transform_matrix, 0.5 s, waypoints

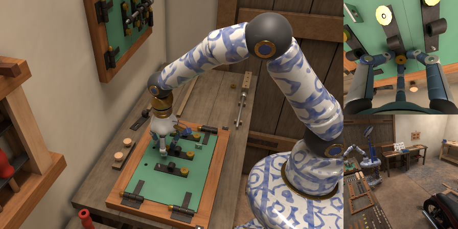R 510 1 850, -3 0 -100, 75 66 -3, 30, tips 0 -23 146, 20 11 146, -20 11 146. Base. Camera 273 645 1557, 24 -73 -64, -95 -30 -1
matrix: -0.664 0.747 -0.033 0.510 0.748 0.664 -0.001 0.001 0.021 -0.026 -0.999 0.850; gripper: 0.030; thumb: 0.000 -0.023 0.146; index: 0.020 0.011 0.146; middle: -0.020 0.011 0.146
base: 0.000 0.000 0.000

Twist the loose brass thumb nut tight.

matrix: -0.952 0.307 -0.010 0.509 0.307 0.952 -0.002 0.002 0.009 -0.005 -1.000 0.871; gripper: 0.013; thumb: 0.000 -0.013 0.147; index: 0.012 0.007 0.147; middle: -0.012 0.006 0.147
